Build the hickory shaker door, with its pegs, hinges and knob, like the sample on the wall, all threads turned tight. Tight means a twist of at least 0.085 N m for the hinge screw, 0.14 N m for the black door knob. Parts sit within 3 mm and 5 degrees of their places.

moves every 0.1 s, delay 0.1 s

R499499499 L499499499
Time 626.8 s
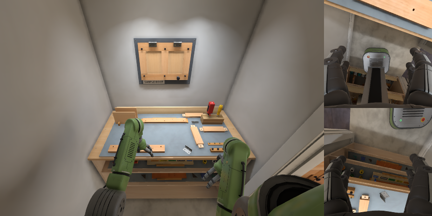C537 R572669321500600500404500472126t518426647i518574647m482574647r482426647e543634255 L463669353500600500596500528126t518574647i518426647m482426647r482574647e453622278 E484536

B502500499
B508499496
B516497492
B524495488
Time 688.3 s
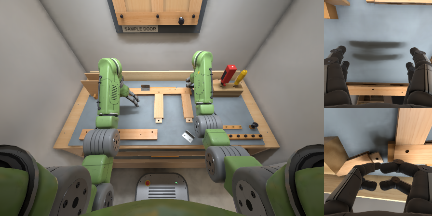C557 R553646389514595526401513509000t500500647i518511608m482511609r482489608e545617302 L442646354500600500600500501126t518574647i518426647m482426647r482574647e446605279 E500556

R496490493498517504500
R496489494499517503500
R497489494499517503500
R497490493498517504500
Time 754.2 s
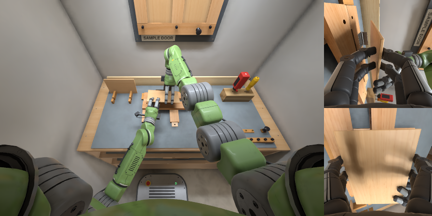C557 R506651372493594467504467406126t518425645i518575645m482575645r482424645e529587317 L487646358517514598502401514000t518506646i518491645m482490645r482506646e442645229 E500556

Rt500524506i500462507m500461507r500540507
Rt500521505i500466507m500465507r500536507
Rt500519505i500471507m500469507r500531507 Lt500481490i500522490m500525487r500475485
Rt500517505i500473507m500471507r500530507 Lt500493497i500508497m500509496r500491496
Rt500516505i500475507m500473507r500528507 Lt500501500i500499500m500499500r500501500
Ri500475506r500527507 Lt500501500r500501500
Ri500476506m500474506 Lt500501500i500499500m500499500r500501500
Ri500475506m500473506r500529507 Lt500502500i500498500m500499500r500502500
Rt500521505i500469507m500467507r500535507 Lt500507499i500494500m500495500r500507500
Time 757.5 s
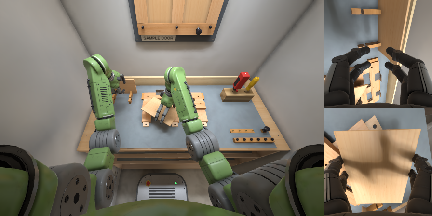C557 R502654340485598486446480418126t518424645i518575645m482575645r482424645e534613281 L432634378504591541503459591032t518524646i518476646m482476647r482524646e441620285 E500556

R496505466502518497500t500519505i500471507m500469507r500532507 L474497527483498502500
R495506467501518496500t500518505i500473506m500470507r500530507 L474497527483498502500
R495507467500518496500t500517505i500474506m500472507r500529507 L475497525484498502500
R495507467500518496500t500516505i500475506m500473507r500528507 L478497522486498502500
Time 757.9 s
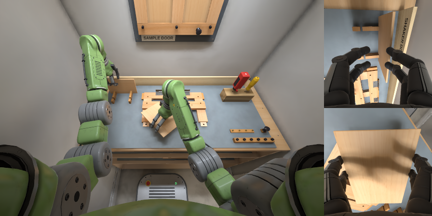C557 R500656326487599493425486436126t518424645i518576645m482576645r482424645e537621266 L420633389502599516501484599032t518524646i518476646m482476647r482524646e435599305 E500556

R496507467500518496500r500527507 L483498516490498502500
R495508467500518496500i500476507 L489498511493499501500
R495508466500518496500t500524506i500465507m500462507r500539507 L495500505
R496508466500518496500t500526506i500461507m500459507r500542507 L499500500500500501500
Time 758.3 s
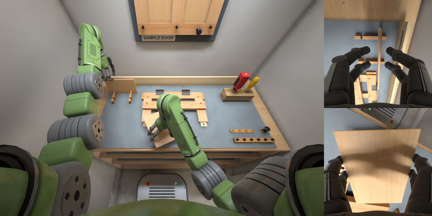C557 R498659314491600497411491456126t518424645i518576645m482576645r482424645e540626254 L414632395500600501499499600032t518524646i518476646m482476647r482524646e431577319 E500556

R496509466500518496500t500526506m500458507r500543507 L501501498
R495508467500518496500t500524506i500464507m500462507r500539507
R495508469500517497500t500522505i500467507m500464507r500536507
R496508472500516497500t500520505i500469507m500466507r500534507
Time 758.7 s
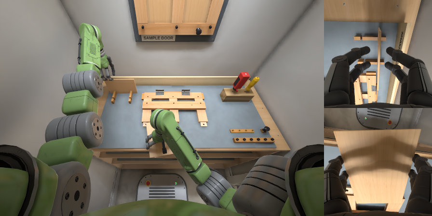C557 R496663298498600500401498486126t518425645i518576645m482575645r482425645e544629245 L413632396500600500499500600032t518524646i518476646m482476647r482524646e430576321 E500556

R498513481499511498500t500519505i500470507m500468507r500533507
R499517492499505499500i500471507m500469507r500531507
R500512498t500518505i500473507m500470507r500530507
R500504499t500517505m500471507r500529507
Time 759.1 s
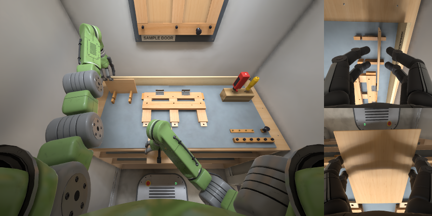C557 R495668292500600499400500499126t518424645i518576645m482576645r482424645e546633242 L413632396500600501499499600032t518524646i518476646m482476647r482524646e430576321 E500556

Re506480495
R501499499t500524506i500463507m500461507r500539507
Rt500526506i500461507m500458507r500542507
Ri500460507
Rt500524506i500464507m500462507r500539507 L502499498
R501500500t500522505i500467507m500464507r500536507 L502499497
Rt500520505i500469507m500466507r500534507 L502499497
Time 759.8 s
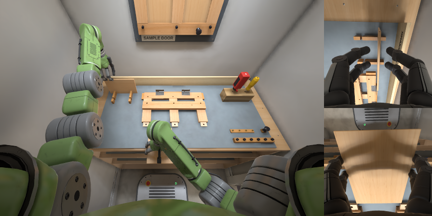C557 R495669292500600499400500499126t518425645i518576645m482575645r482425645e547634242 L413632396500600501499499600032t518524646i518476646m482476647r482524646e430576320 E500556

R501499500t500519505i500470507m500468507r500532507
Rt500518505i500472507m500469507r500531507
Rm500470507r500530507
R500500500501500500500t500517505i500474507m500471507r500529507 L501503498
R500502503502500500500t500524506i500464507m500461507r500539507 L501513499
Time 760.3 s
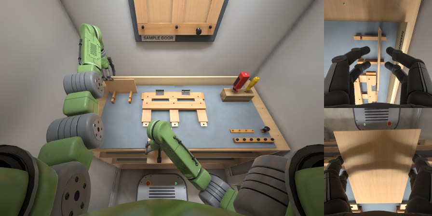C557 R495670292500600499400500499126t518424645i518576645m482576645r482424645e546634242 L414632396500600501499499600032t518524646i518476646m482476647r482524646e431577320 E500556

R500502506502500501500t500526506i500461507m500458507r500542507 L501522500
R501501508i500460507 L501524501500500500500
R501500510501500500500t500523506i500464507m500462507r500538507e496496504 L501519500t500496500i500504500m500505500r500495500
R501500512t500522505i500467507m500464507r500535507 L501509499
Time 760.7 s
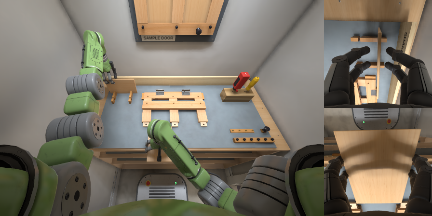C557 R495670295500600501400500499126t518425645i518576645m482575645r482425645e546635243 L414640396500600500499500600032t518524646i518476646m482476647r482524646e431580321 E500556

R500499513t500520505i500469507m500467507r500533507 Lt500496500i500504500m500505500
R500499513t500519505i500470507m500468507r500532507 Lt500496500i500504500m500505500r500495500
R501499515i500472507m500469507r500531507 Lt500496500i500504500m500505500r500495500
R501499518t500521505i500468507m500465507r500534507 Lt500496500i500504500m500505500r500495500
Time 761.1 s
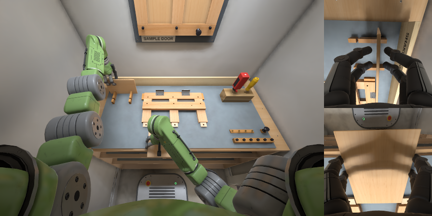C557 R494671301500600501400500499126t518424645i518576645m482576645r482424645e543635246 L414644397500600500499500600023t518519646i518480646m482481647r482519646e431581321 E500556

R501499521t500525506i500461507m500459507r500541507 Lt500496500i500504500m500505500r500495500
R501499525t500526506i500460507m500458507r500542507 Lt500496500i500504500m500505500r500495500
R501499526t500524506i500462507m500460507r500540507 Lt500496500i500504500m500505500r500495500
R500499525t500522506i500466507m500464507r500536507 Lt500496500i500505500m500506500r500495500
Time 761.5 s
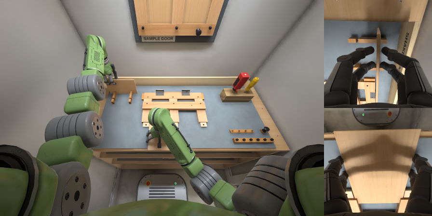C557 R495672309500600501400500499126t519425645i518576645m482575645r482425645e539634252 L414644397500600500499500600014t518514646i518484646m482487647r482513647e431581321 E500556

R500499518t500512504i500482506m500480506r500520506 Lt500496500i500505500m500506500r500495500
R501498508t500501501i500498501m500498501r500502501 Lt500496501i500505500m500501500r500499500
Rt500499500i500501500m500501500r500499500 Lt500498500i500505500r500500499
R501499499t500499500i500501500m500501500r500499500 Lt500497498i500505498m500508496r500493497
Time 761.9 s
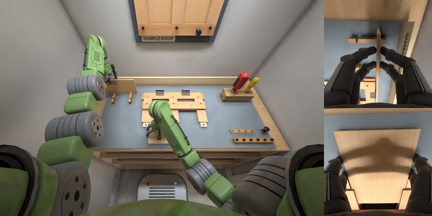C557 R494672318500600501400500499126t519424645i518576645m482576645r482424645e536633257 L414644397500600500499500600004t518510646i518489647m482491648r482510647e431581320 E500556

Rt500499499i500501499m500501499r500499499 Lt500488494i500518491m500523489r500479490
Rt500498499i500502499m500502499r500498499 Lt500479488i500529482m500533480r500468481
Rt500495497i500505497m500505497r500495497 Lt500477486i500532479m500535477r500465478
Rt500496498i500504498m500504498r500496498
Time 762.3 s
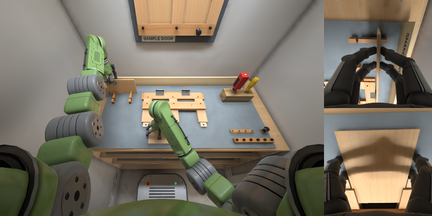C557 R494671318500600501400500499126t519421644i518578644m482578644r482422644e536633257 L414644397500600500499500600000t518508646i518492646m482492647r482508646e431581321 E500556

Rt500499499i500502499m500502499r500498499 Lt500478487
hold
R501499495i500499500r500501500
R501499486m500499500
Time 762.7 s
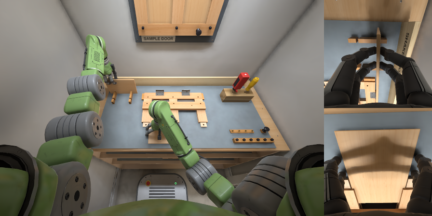C557 R494671318500600502400500499126t519419642i518582642m482582642r482418642e536633257 L414644397500600500499500600000t518508645i518492646m482492646r482508646e431581321 E500556

R501499476
R501498468
R501498463499500500500
R501498462
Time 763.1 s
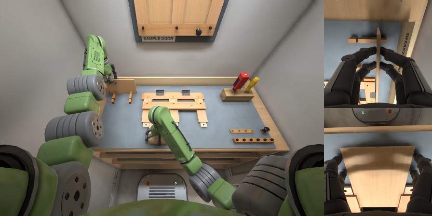C557 R495671309500600502400500499126t519419642i518581642m482581643r482419642e540634250 L414644396500600500499500600000t518508645i518492646m482492646r482508646e431581320 E500556

R501499466
R501499472
R501499480
R501500491499500500500
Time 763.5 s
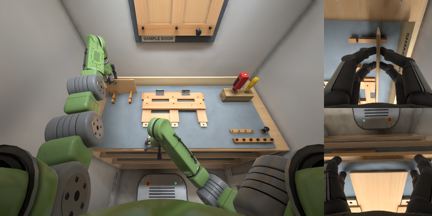C557 R495670296500600502400500499126t519419642i518581642m482581642r482419642e546635243 L414644397500600500499500600000t518508645i518492646m482492646r482508646e430581321 E500556

hold
hold
R500499499t500505503i500496503m500496503r500504503
Rt500510504i500491504m500491504r500509504
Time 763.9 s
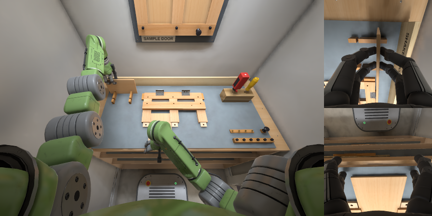C557 R495670293500600501400500499126t519419642i518581642m482581642r482419642e547634242 L414644397500600500499500600000t518508645i518492646m482492646r482508646e431581321 E500556

Rt500511504i500489504m500489504r500512504
Rt500509502i500489502m500488502r500512502
R501500499i500489501m500489501r500511501
Rt500503500i500495500m500495500r500505500
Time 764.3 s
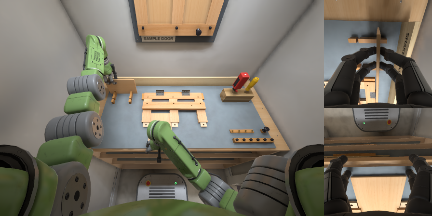C557 R495670293500600501400500499123t519430647i518570647m482570647r482431647e547634242 L414644397500600500499500600000t518508645i518492646m482492646r482508646e431581321 E500556

Rt500504500i500495500m500496500r500504500
Rm500497500r500503500
Rt500508502i500484502m500484502r500516502
Rt500501500i500499500m500499500r500501500
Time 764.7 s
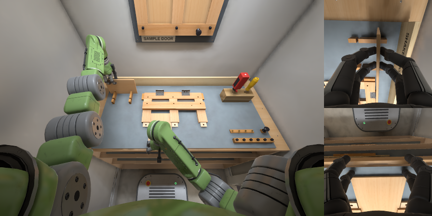C557 R495670293500600501400500499110t518436647i518562647m482562647r482438647e547634242 L414644397500600500499500600000t518508645i518492646m482492646r482508646e431581321 E500556

Rt500502500i500496500m500496500r500504500
Rt500500499i500506499m500506499r500493499
R501500503t500501499i500504499m500504499
R501500512t500500499r500496499
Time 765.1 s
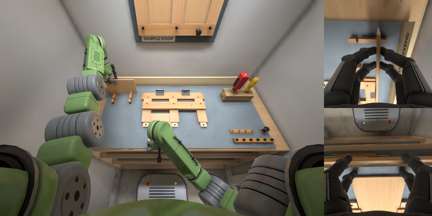C557 R495670293500600501400500499102t518439648i518557647m482557647r482443647e547634242 L414644397500600500499500600000t518508645i518492646m482492646r482508646e431581321 E500556

R501499519
R500499523
R500499524r500499500
R501499524
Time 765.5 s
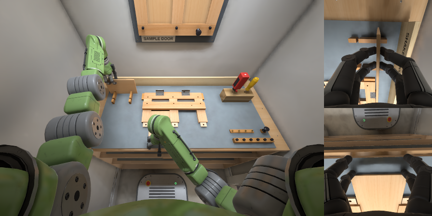C557 R495670300500600500400500499105t518439647i518561647m482560647r482439647e543634246 L414644397500600500499500600000t518508645i518492646m482492646r482508646e431581321 E500556

R501499524m500501500
R501500524
R501500524
R501499523
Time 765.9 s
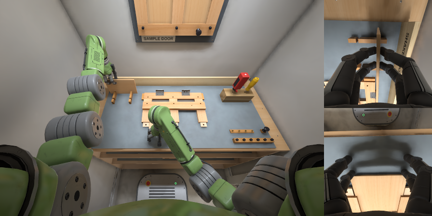C557 R495670311500600500400500499106t518439647i518561647m482561647r482439647e538633253 L414644397500600500499500600000t518508645i518492646m482492646r482508646e431581321 E500556

R500499522
R501499519
R501499514
R501499510
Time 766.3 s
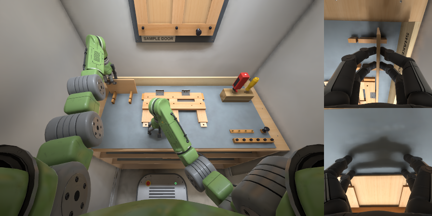C557 R495670321500600500400500499106t518439647i518561647m482561647r482439647e535632260 L414644397500600500499500600000t518508645i518492646m482492646r482508646e431581321 E500556

R501499507
R501499507
R501499506
hold
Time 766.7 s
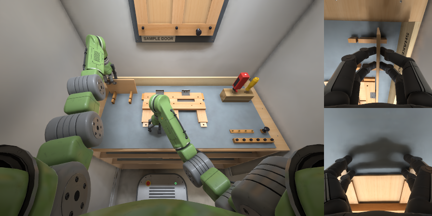C557 R494670325500600500400500499106t518439647i518561647m482561647r482439647e533632263 L414644397500600500499500600000t518508645i518492646m482492646r482508646e431581321 E500556

hold
hold
R501500501r500501500
R501500502m500499500
hold
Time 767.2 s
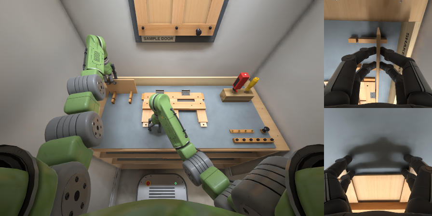C557 R494670326500600500400500499106t518439647i518561647m482561647r482439647e533632264 L414644397500600500499500600000t518508645i518492646m482492646r482508646e431581321 E500556

R501499501
hold
hold
Li500532478m500534478r500467479
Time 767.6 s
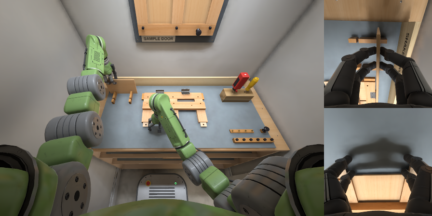C557 R494670327500600500400500499106t518439647i518561647m482561647r482439647e533632264 L414644397500600500499500600000t518508645i518492646m482492646r482508646e431581321 E500556

hold
hold
hold
hold
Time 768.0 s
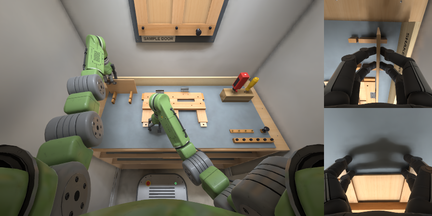C557 R494670327500600500400500499106t518439647i518561647m482561647r482439647e533632264 L414644397500600500499500600000t518508645i518492646m482492646r482508646e431581321 E500556

Rr500502500
hold
R501493498 L501492499
R501484494m500500499r500501500 L501481499
R502480497500496501500t500494500i500506500m500506500r500494501 L505475496502500500500
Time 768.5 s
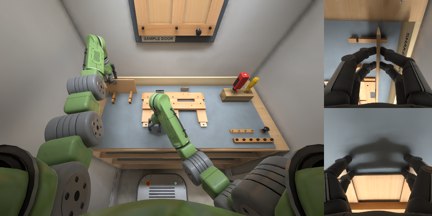C557 R494669326500600501400500499106t518439647i518561647m482561647r482439646e533631264 L414643397500600500499500600000t518508645i518492645m482492646r482508646e431580321 E500556

R505481505499490501500t500490500i500512500m500512500r500488500 L512477491506500499500
R507483513499486501500t500488499i500516498m500516498r500484498 L520485486510501499500
R507486517499484501500t500485495i500517494m500517494r500483494 L527493483514502499500
R507488519499482502500t500482491i500517491m500517491r500482491 L531499481516502498500
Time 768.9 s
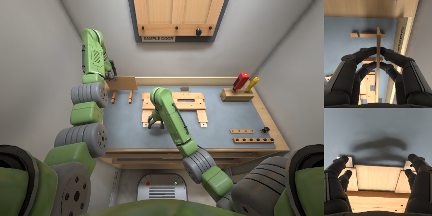C557 R496662329499600499401499486126t518429646i518573646m482572646r482428646e533626266 L418634394500600509500491600000t518508645i518492645m482492646r482508646e433589314 E500556

R508488520499482502500t500485492i500513492m500513492r500487492 L532500480517502498500
R508487520499482502500t500490494r500492494 L533501481517502498500
R508488519499482501500t500497497i500503497e500470515 L533503481517502498500e514547467
R507488519499482501500e500470515 L532504481517502498500e513545465
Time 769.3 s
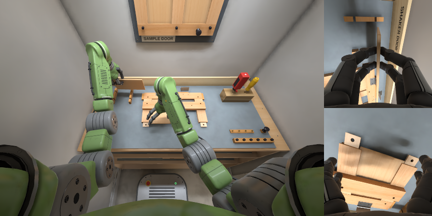C557 R499657338497600496408496460126t519410637i518589638m482589637r482412638e532619273 L431634387503594534502466594000t518508645i518492645m482492646r482508646e440610298 E500556

R507488520500482502500e499479518 L532505481517502498500e513538460
R507488520500482502500 L532506481517502498500
R508487520499482502500 L532507481517502498500
R507487520499482502500 L532508481517502498500
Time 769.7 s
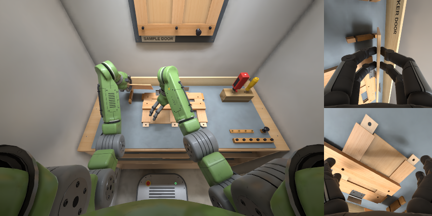C557 R501652347496600494423493437126t519410636i518590636m482590637r482410636e531608281 L445636380506582557503443582000t518508645i518492645m482492646r482508646e446628280 E500556

R507488520500482501500 L532508482518502498500
R507488519500482501500 L532508482518502498500
R508488519499482502500 L532508481518502498500
R507488519499482502500 L531508482518502498500
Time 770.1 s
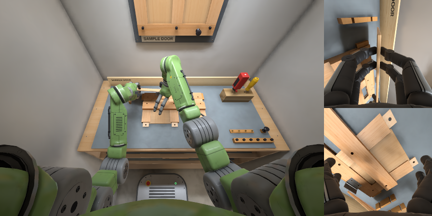C557 R504647356496599490444490418126t519410636i518590636m482590637r482410636e531600290 L459640373509564576504424564000t518508645i518492645m482492646r482508646e449639259 E500556

R507488519500482502500 L531508482518502498500
R507488519500483501500 L531508482518502498500
R506489517500484501500 L531508483519502499500
R505491513500487501500 L529508484518502499500
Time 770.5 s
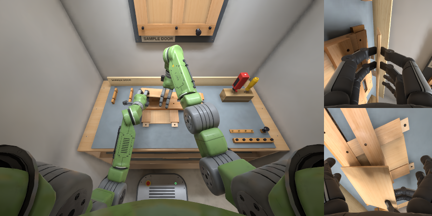C557 R507642365496599487468487406126t519410636i518590636m482590637r482410636e530591299 L473643366512542590503409542000t518508645i518492645m482492646r482508646e448644239 E500556

R504493509500491501500e500494512 L528507484517502498500e494500486
R502495505500495501500 L524505486514502498500
R501498502 L518504489511502498500
L512502493507502499500
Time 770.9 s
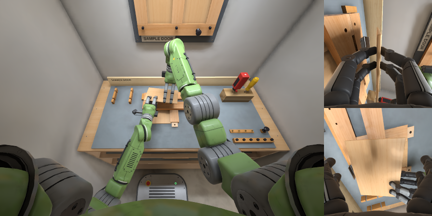C557 R509639369497599486482486403126t519410636i518590636m482590637r482410636e530587304 L483645361514522596503402522000t518508645i518492645m482492646r482508646e443645230 E500556

hold
R500499498
hold
hold
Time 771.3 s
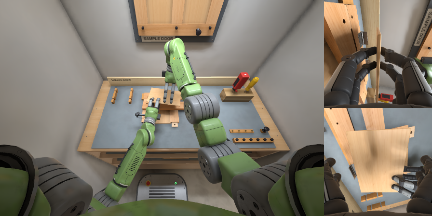C557 R509639370497599486483486402126t519410636i518590636m482590637r482410636e530587304 L488646358517514598503401514000t518508645i518492645m482492646r482508646e442645229 E500556

hold
hold
L500499500
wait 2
L500499499
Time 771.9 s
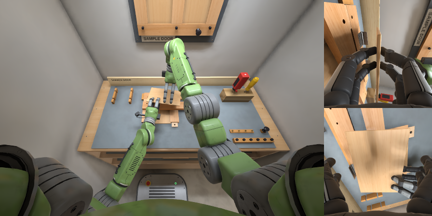C557 R509639370497599486483486403126t519410636i518590636m482590637r482410636e530587304 L487646359517514598502401514000t518508645i518492645m482492646r482508646e442645229 E500556

hold
R500500498500499500500t500501502i500498502m500498502r500502502 Le501507501
R500507498499499500500t500501501i500496502m500494503r500504502
R499515497498499500500t500509505i500484508m500482508r500516508 L500499499
R499516497t500503502i500496502m500495502r500504502
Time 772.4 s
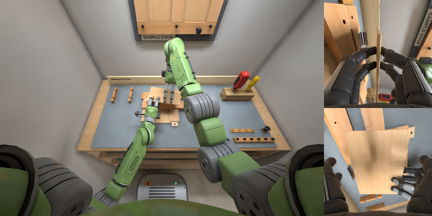C557 R509639369497599485484485403126t519411637i518587638m482586639r482413638e530586304 L487644359517514598503401514000t518508645i518492645m482492646r482508646e442645229 E500556

R500516496499499500500t500508504i500490505m500489505r500511505
R501512496t500497499i500507497m500509496r500493497
R500507497i500507497
R500503498
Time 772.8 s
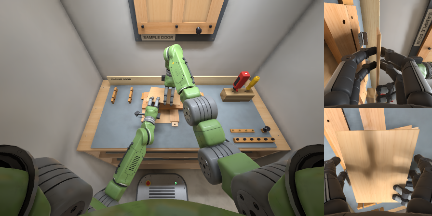C557 R508646368497599483485483403126t519416640i518582641m482581642r482418641e530590304 L487645359517514598502401514000t518508645i518492645m482492646r482508646e442645229 E500556

Rt500498499
hold
Rt500505503i500497502m500498502r500503502
Ri500496502m500497502r500504502
Rt500512506i500484507m500485507r500515507
